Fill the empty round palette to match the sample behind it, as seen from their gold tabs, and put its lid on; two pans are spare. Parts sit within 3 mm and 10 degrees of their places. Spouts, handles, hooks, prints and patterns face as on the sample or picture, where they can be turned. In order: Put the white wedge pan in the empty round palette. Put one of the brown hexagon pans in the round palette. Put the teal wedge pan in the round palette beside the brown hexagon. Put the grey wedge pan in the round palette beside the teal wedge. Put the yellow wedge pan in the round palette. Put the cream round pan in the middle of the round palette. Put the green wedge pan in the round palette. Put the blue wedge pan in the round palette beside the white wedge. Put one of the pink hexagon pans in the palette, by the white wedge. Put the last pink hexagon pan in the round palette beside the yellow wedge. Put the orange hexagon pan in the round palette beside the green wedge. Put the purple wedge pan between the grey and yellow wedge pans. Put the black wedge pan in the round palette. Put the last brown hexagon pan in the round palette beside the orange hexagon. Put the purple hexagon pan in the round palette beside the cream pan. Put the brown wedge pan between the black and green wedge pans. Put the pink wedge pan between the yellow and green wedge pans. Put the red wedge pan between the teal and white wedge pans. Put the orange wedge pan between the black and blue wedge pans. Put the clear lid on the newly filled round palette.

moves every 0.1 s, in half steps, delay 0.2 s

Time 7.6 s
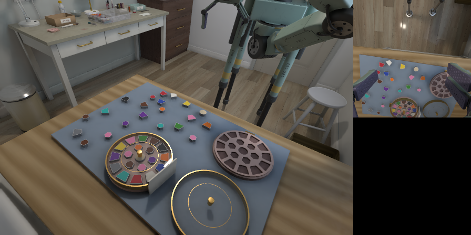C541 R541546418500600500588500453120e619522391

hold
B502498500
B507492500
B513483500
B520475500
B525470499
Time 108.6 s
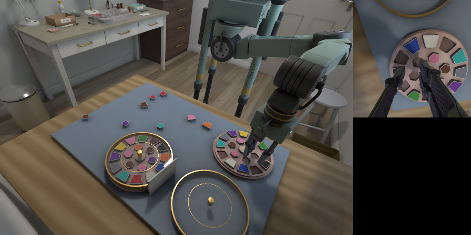C541 R556602334500600500435500576029e622545397

R376492537500516502500
R376494537502514502500
R373494538502514500500
R373496538500514500500
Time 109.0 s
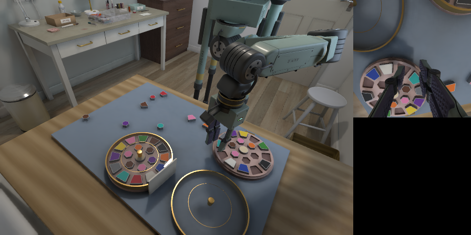C541 R529600343500600500444500583029e608542386

R373496538500516502500
R373498538500516502500
R375500539500514502500
R373500538500514502500
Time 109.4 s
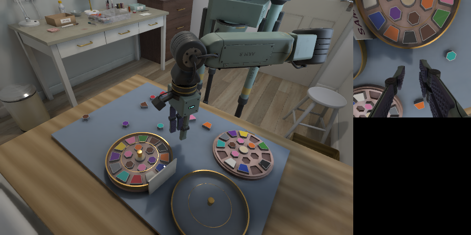C541 R505599351500600500453500588029e593541379

R373500538500516500500
R373502538500516500500
R376506537500516502500
R373508538500516502500
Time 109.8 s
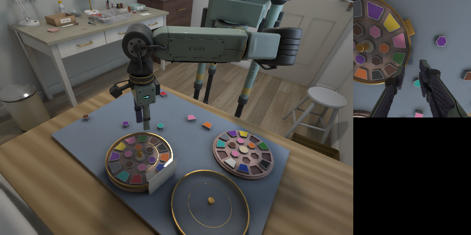C541 R477599360501600500463500593029e569540372

R376514537500514502500
R376518537500514502500
R376518535500514502500
R384518535500514502500
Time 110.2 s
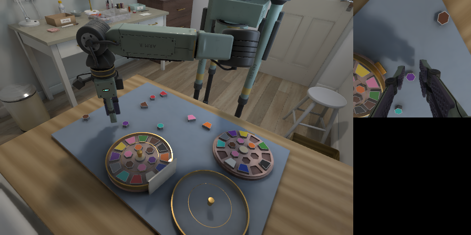C541 R450602368501600501474500596029e543543372

R415514525498510502500
R450508512498506502500
R477504503
hold
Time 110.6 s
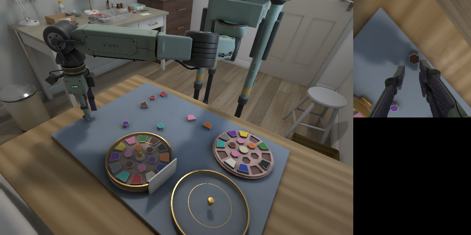C541 R427605376501600500483500598029e517548380

hold
hold
hold
R500508500
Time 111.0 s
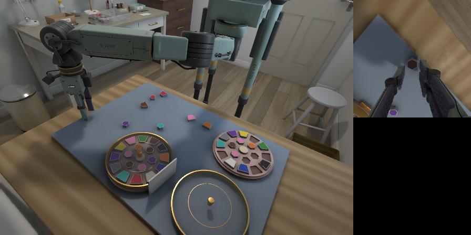C541 R426605376500600500483500599029e516548381

R500518500
R500522500
R500516500
R500510500
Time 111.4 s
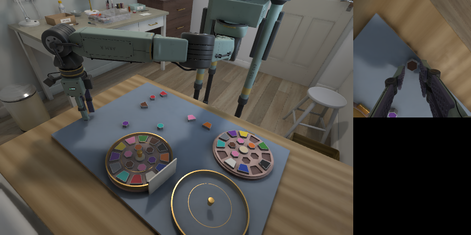C541 R426608376500600500483500599029e516549380

hold
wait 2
R500500500500500500488
hold
hold
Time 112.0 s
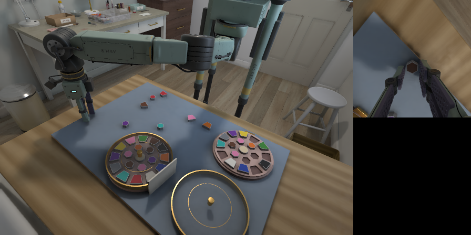C541 R426609376500600500483500599029e516550380

hold
hold
hold
R502500500500500500494
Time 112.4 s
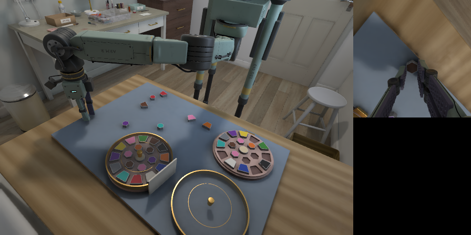C541 R426609376500600500483500599021e516550380

hold
R500490500
R500474500
R509468498500502500500
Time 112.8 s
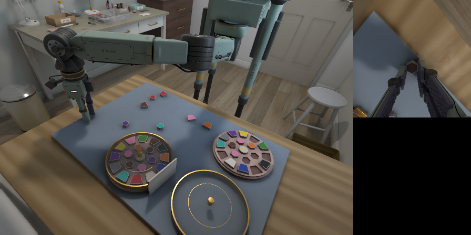C541 R426609376500600500483500599021e517550380

R522474494500506500500
R550480484500512500500
R587482476500522500500
R611480470502528500500
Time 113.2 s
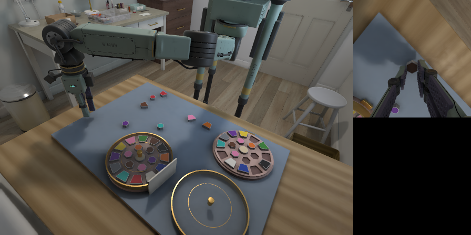C541 R430603375500600500486500599021e522546378

R619480470502530498500
R626482467502530498500
R624484467500530498500
R628490466500532498500e620506493
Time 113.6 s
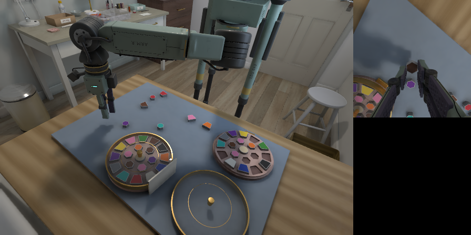C541 R450600369499600500504501600021e541543372

R628494466500532498500
R626498465502532498500
R626500465502532498500
R626502465500532498500
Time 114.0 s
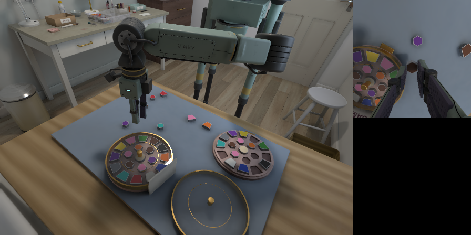C541 R481597361499600499529501596021e574545371

R626502465500532498500
R627502468500532498500
R627504468500532498500
R626506465500532500500
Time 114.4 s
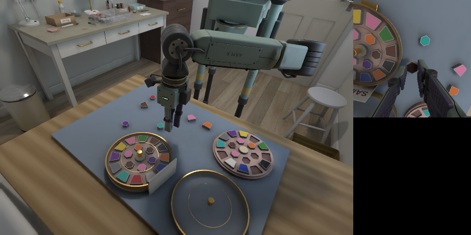C541 R504597354499600500549500587021e592547376

R624508465500530498500
R624506467500530498500e574502557
R626506467500530498500e569492562
R624508467500530500500e560506556
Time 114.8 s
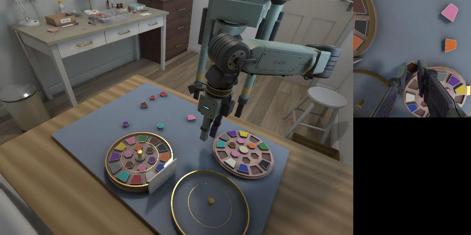C541 R535599345499600500570500571021e616553389

R618510466500530500500e549516547
R596512473500526498500e537520537
R563514485498516498500e522512523
R535514491498508498500e512508513
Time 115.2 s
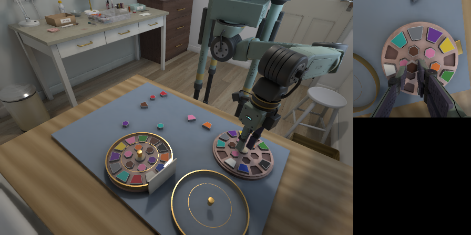C541 R561600338499600500584501554021e628555399

hold
R502502498500502500500
hold
hold
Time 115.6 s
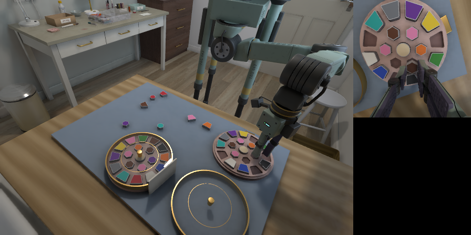C541 R568603336500600500587500549021e629557401

R498508502
R498516502
R500520500
R500518500
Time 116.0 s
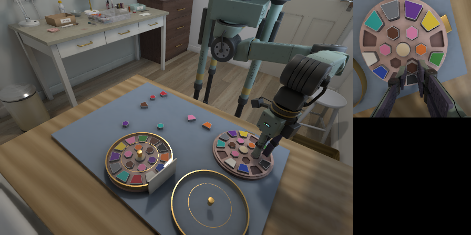C541 R568603336500600500587500549021e629557401

hold
R500504500
hold
hold
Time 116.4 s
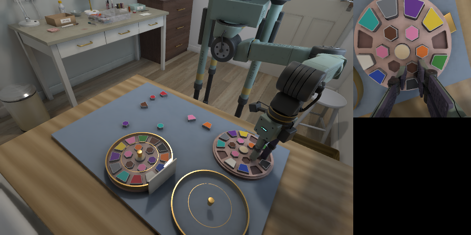C541 R568607337500600500587500549021e630559401

R500500500500500500510
R500500500500500500503
R500492500
R500478500
R491474502
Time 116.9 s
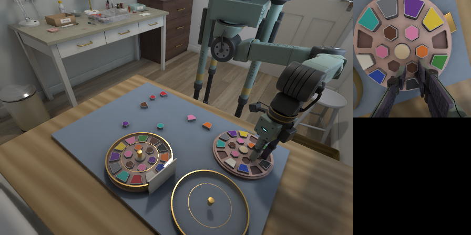C541 R568607337500600500587500549024e630558401

R476482505
R450490514500502500500
R417492523500504500500
R396492529500506500500
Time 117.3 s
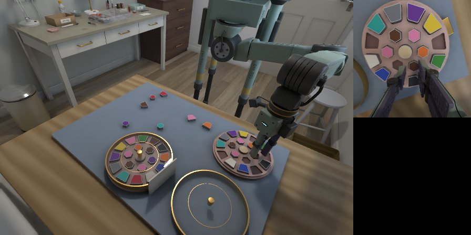C541 R565602337500600500587500549024e629556400

R387494531500506500500
R385494533500506500500
R387494531500506500500
R387494531
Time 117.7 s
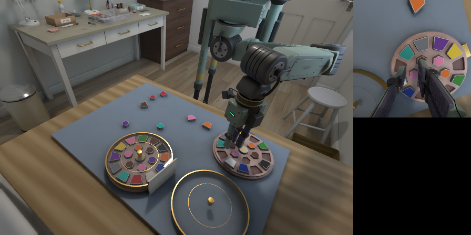C541 R544601343500600500589500545024e620554391

R385494533502504502500
R382496534502506502500
R383498532500506500500
R385500531500506500500
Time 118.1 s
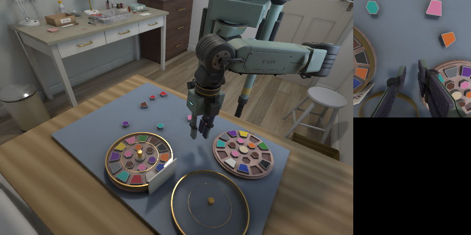C541 R516599352500600500591500542024e599550378

R385500531500506502500
R385502531500506502500
R387502531500506502500
R389508532500506502500
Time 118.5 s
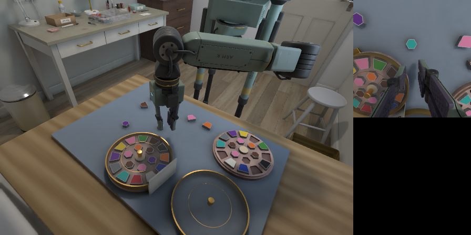C541 R491599359501600500593499538024e576548371

R393516530
R415522523500504502500
R446524515
R474520507
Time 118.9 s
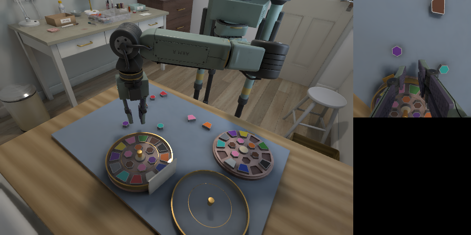C541 R467602366501600500594499534024e555548369

R492510500
hold
hold
hold
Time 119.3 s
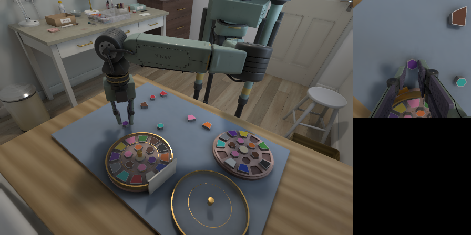C541 R462605367500600500594500533024e552550369

hold
R500508500500500500505
R500518500
R500520500
R502518500
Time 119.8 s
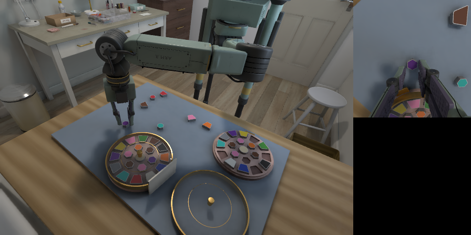C541 R462606367500600500594500533028e552550369

hold
R500504500500502500500
hold
hold
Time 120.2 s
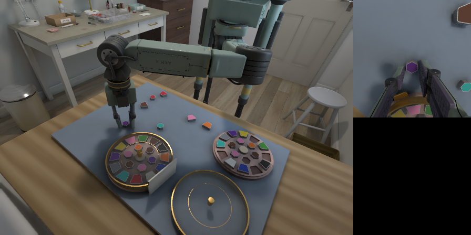C541 R462609367500600500594500533029e553552369

R500500500500500500487
hold
hold
hold
hold
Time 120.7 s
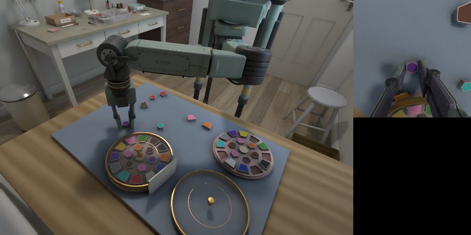C541 R462609367500600500595500532022e552552368

hold
R500496500500500500494
R500482500
R502468498
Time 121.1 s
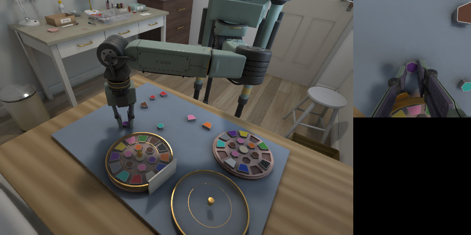C541 R462609367500600500595500532021e552552368

R511462496500502500500
R524464491500506500500
R556468479500514500500
R589470468500522498500
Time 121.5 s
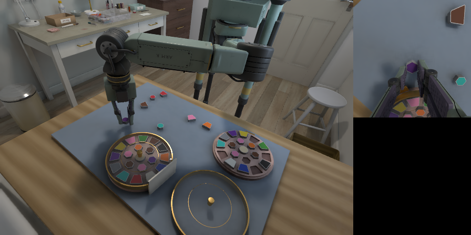C541 R463604367500600500595500532021e553549369

R608480462500528500500
R619492458500532500500
R624498457500532498500
R621498458500530498500
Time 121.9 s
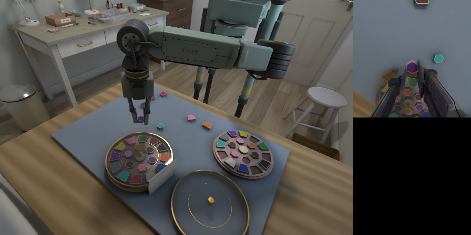C541 R480598361499600500599501517021e569548370

R621500458500530498500
R624502455500532498500
R620504456500532498500e585492545
R619506458500532498500e581488550
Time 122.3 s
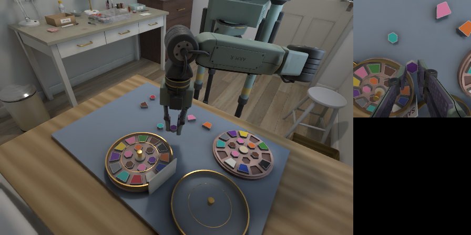C541 R507597351499600500600501493021e593552375

R624508457500532498500e577506549
R624510455500532500500
R618512456500530500500
R608512462500528498500
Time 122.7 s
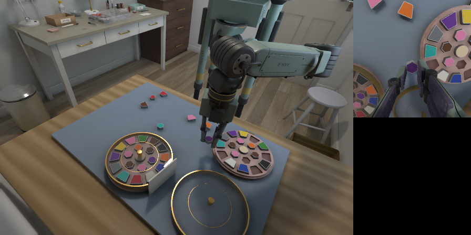C541 R533598341500600500595500470021e611552385

R580514472498522498500
R546516483498514498500
R520510492
hold
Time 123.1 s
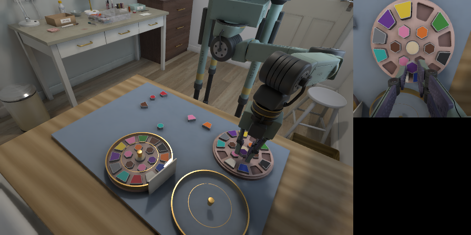C541 R557602333499600500587501450021e622558393

hold
R498510500
R498518500
R498522502
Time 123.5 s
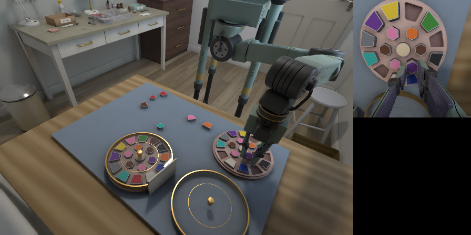C541 R558602332500600500586500449021e622558393

R500518502
R502512500
R500506500
hold
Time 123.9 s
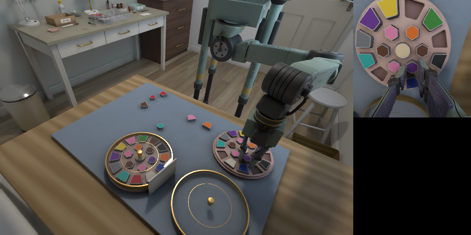C541 R558606332501600500586499449021e623559393

hold
R500500500500500502510
R500500500500500502503
R500492500500500500500
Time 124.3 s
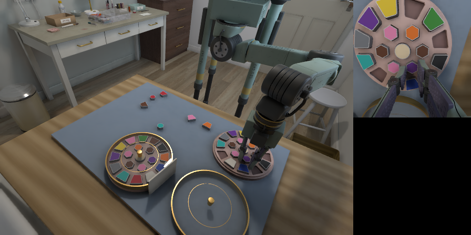C541 R558607332500600500586500449021e623560393

R500478500
R493474505500498500500
R481482514500494500500
R454490533500486500500
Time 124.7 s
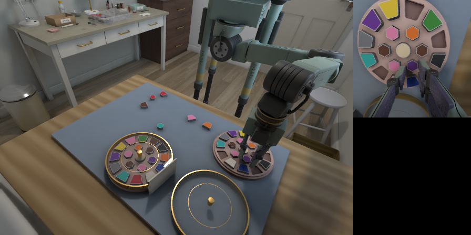C541 R558604332500600500586500449024e623559393

R424494558500474500500
R405496574500468500500
R397496578502466500500
R395498582502466500500
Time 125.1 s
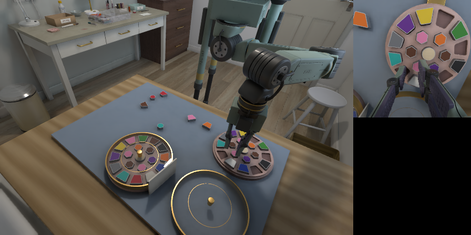C541 R543602344500600499594500465024e619555391

R392500583500466500500
R395502580500466500500
R393504581502464502500
R393504581502464502500
